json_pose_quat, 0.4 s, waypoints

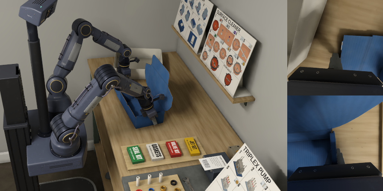R 541 -87 881, 36 7 -93, 10 -99 -4, 9. L 474 336 885, 0 0 -100, 10 -99 0, 0. Base. Camera -1 -1623 2102, 25 80 -54, 96 -27 4
{"right": {"position": [0.541, -0.087, 0.881], "rotation": [0.029, -0.981, -0.044, -0.185], "gripper": 0.009}, "left": {"position": [0.474, 0.336, 0.885], "rotation": [0.001, 0.999, 0.052, 0.000], "gripper": 0.000}, "base": [0.000, 0.000, 0.000]}

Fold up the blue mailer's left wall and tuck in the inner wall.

{"right": {"position": [0.542, -0.088, 0.881], "rotation": [0.048, -0.980, -0.041, -0.188], "gripper": 0.000}, "left": {"position": [0.476, 0.317, 0.894], "rotation": [0.107, 0.993, 0.051, 0.006]}}
